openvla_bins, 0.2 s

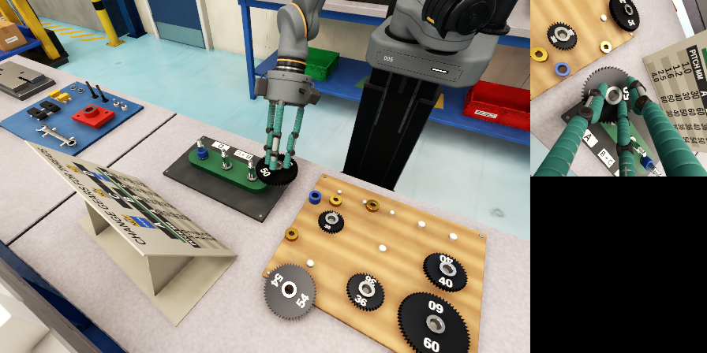R 26 -35 646, -14 95 28, -29 24 -93, 37. Base. Camera 1436, -5 -66 -75

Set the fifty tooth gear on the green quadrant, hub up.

98 114 144 129 147 148 62 128 128 128
